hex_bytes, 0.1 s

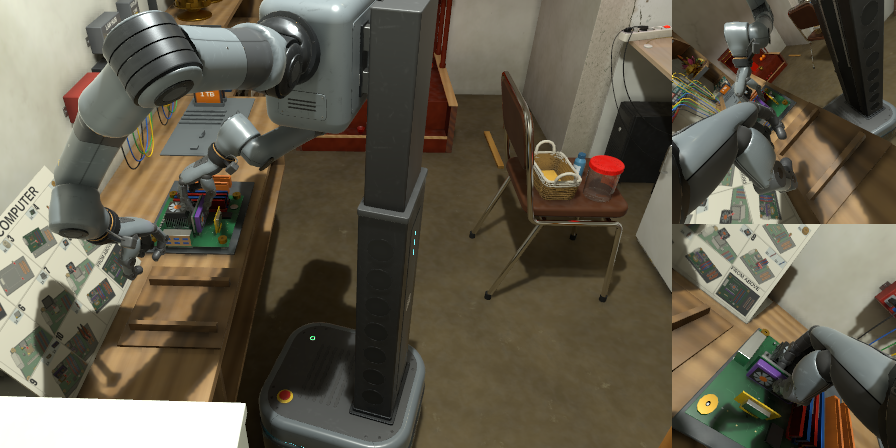R -338 786 1128, -5 100 -2, -100 -5 0, 12, tips 16 32 123, 25 61 125, 6 60 123, -14 43 56. L -370 715 826, 0 100 0, -32 0 -95, 16, tips 17 -24 108, 26 -69 109, 6 -44 75, -13 -40 66. Base. Camera 872, 0 60 80, 100 0 0

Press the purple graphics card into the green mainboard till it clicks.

7FF8027AF800800800FFF800800800800800800800800800800800800800800800800800800D48800800800800800800800800800800800800800800800
